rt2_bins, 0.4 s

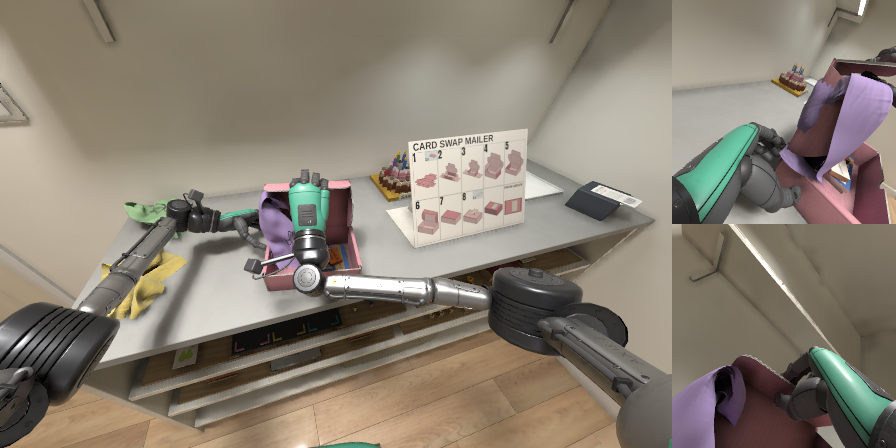R 595 19 220, 98 -1 -20, 20 0 98, 1, tips 15 38 124, 21 54 126, 5 54 124, -14 54 122, -27 54 108. L 607 120 53, -44 -72 -53, -85 52 0, 51, tips 15 -14 124, 21 -79 126, 4 -81 125, -13 -81 122, -28 -83 109. Base. Head -6 33. Camera 148 -9 492, 75 -9 -66, -10 -99 1

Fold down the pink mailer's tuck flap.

0 111 128 150 129 182 128 167 128 114 129 128 142 127 128 142 129 128 142 128 127 145 128 128 128 128 128 128 128 119 128 128 128 127 126 128 128 128 128 128 128 128 128 128 128 128 128 128 128 128
